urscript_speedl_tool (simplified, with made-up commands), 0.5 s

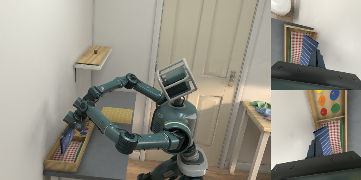R -301 771 1437, -56 83 3, 83 56 -5, 2. L -310 769 1247, -56 83 2, -83 -56 4, 2. Base. Camera 1752, 3 36 93, 100 -9 0

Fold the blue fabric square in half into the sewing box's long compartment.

right: speedl(in_tool([0.001, -0.064, 0.073, 0.12, 0.01, -0.01]), a=5)
right: rq_move(246)
left: speedl(in_tool([0.000, 0.063, 0.073, -0.13, -0.01, -0.01]), a=5)
left: rq_move(248)
set_base([0.000, 0.000, 0.000])
